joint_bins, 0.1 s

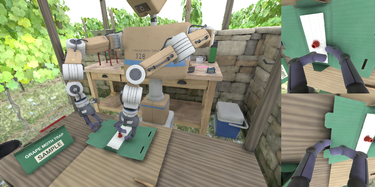R joints 91 17 -117 66 -58 20 51, 465 -183 31, -5 21 -98, -2 98 21, 0, tips 0 0 146, 0 11 108. L joints 90 -13 -126 46 -47 28 71, 469 -4 33, 0 -24 -97, 1 97 -24, 0, tips 0 0 146, 0 -11 108. Torso joints 546. Base. Camera 849 259 469, -82 -37 -43, -39 92 -6

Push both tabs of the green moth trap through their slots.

128 128 128 128 128 128 128 0 128 128 128 128 128 128 133 140 134 145 125 122 128 0 128 128 128 128 128 128 128 128 128 128
